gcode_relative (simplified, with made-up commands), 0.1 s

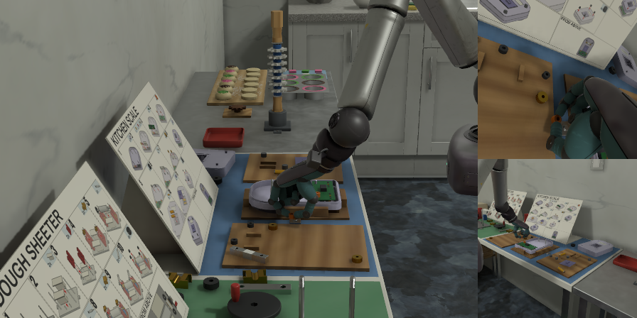R 443 284 23, 0 0 -100, 98 -17 0, 2, tips 17 34 106, 18 57 108, 7 44 66, -10 41 58, -21 40 53. Base. Camera 60 1636 641, 33 -89 -33, -94 -34 -2

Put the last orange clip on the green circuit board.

G91 G1 X-0.5 Y-16.3 Z7.4 A-0.3 B-0.4 C1.1 S0.0
